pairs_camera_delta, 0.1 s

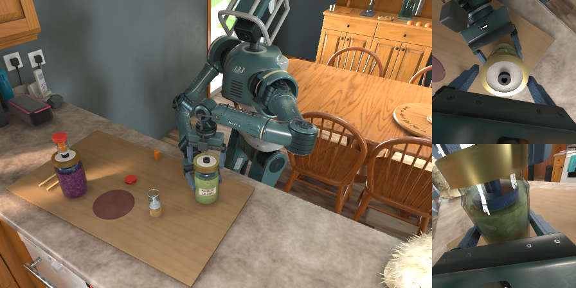R -34 144 1211, 39 68 -62, -92 22 -34, 93. L -34 62 1156, -2 81 58, 97 16 -20, 103. Base. Camera 901, 2 -81 -58

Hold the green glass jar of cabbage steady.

R: position x=+0 y=+0 z=+1 rotation rx=-0.4 ry=+0.0 rz=-0.2 grip=-10 | L: position x=+0 y=+0 z=+0 rotation rx=+0.5 ry=-23.7 rz=-16.9 | base forward=+0 left=+0 turn_left=+0.0
